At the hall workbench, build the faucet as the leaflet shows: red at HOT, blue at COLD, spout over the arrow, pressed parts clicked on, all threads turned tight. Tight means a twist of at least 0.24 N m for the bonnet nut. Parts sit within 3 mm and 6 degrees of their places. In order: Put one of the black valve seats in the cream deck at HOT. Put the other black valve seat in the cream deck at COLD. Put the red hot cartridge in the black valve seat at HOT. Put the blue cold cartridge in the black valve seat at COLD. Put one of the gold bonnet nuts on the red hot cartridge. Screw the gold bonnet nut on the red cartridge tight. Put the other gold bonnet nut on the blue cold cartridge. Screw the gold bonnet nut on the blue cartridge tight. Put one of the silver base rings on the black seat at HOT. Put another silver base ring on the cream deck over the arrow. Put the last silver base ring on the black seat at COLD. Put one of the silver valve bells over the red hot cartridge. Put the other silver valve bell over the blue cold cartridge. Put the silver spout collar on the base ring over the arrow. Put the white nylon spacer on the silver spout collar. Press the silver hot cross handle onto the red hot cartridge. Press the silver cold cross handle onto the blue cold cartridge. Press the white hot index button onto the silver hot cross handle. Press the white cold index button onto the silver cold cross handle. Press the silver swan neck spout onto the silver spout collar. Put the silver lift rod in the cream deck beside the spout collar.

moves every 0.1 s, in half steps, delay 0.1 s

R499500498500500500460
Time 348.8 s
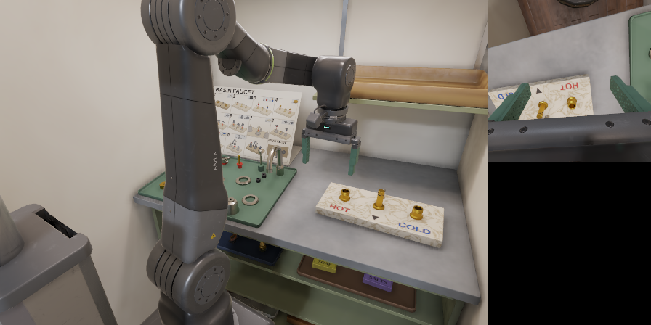C528 R548598419500600500419500559110e480505367

R488504504502502499460
R470512509505506497460
R448522519508510494460
R430532529512512492460
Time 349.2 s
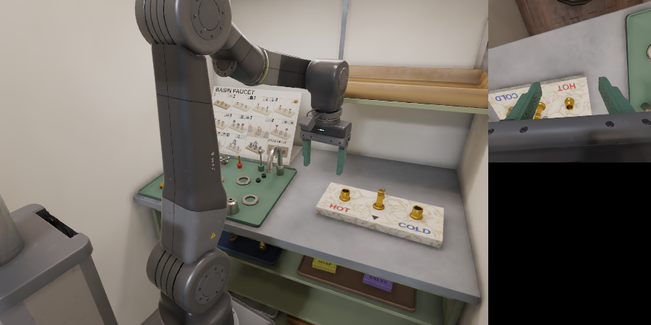C528 R542601422502600503422500562064e477504365

R424540541512514489464
R423544551512516489500
R430544560512516489500
R437544568512516489500
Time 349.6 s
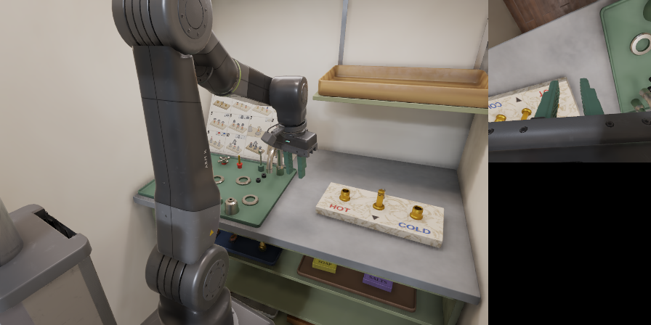C528 R526611433512599511429501571028e472503364

R446544574512514489500
R454544581512514489500
R459542584510512490500
R464540588509512492500
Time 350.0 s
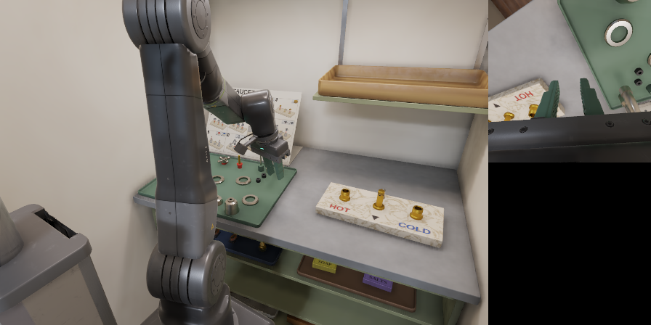C528 R515620450521596516437501578028e472505376

R470540591509512492500
R476540592508512490500
R481538593508510490500
R485536595509510492500
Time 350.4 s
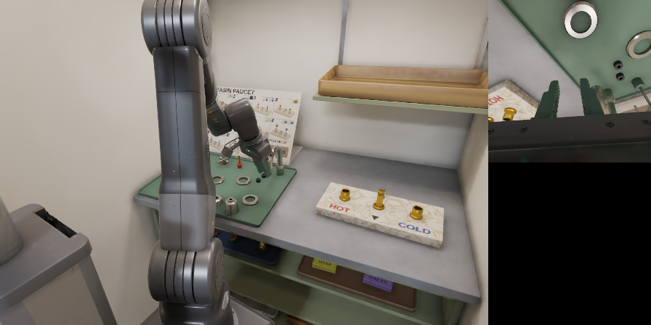C528 R509629470530594519444501583028e471512395

R488536596507510493500
R491534593506508491500
R492530581506508491500
R494522562505506494500
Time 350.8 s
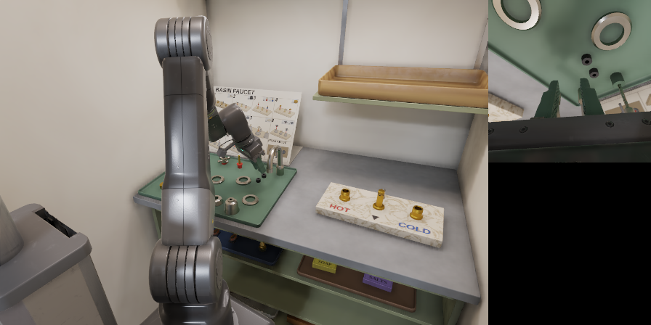C528 R507636490537591520450501587028e469521412

R498514536
hold
hold
hold
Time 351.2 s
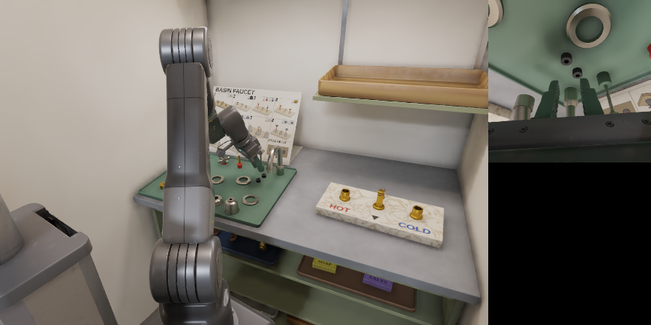C528 R506638494538590521451500587028e469524416

hold
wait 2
R501496494
hold
hold
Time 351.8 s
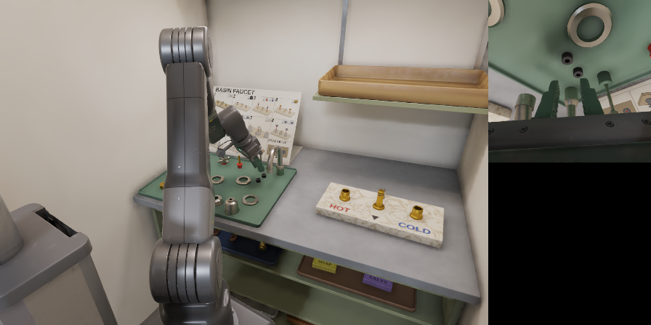C528 R507638494538590521451500587028e469523416

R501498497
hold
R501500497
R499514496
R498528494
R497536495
